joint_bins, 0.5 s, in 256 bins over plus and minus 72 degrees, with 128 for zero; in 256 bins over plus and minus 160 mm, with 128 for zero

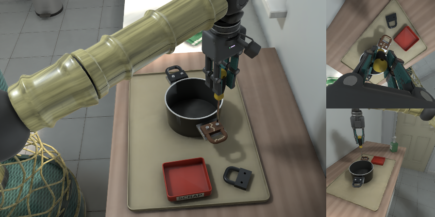R joints 120 20 73 70 118 94 -84, 860 -43 243, 1 0 -100, -76 -65 0, 27. Torso joints 436. Camera 845 -688 836, -13 67 -73, 99 14 -5

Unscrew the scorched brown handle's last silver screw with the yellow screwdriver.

136 125 113 127 140 121 227 40 127
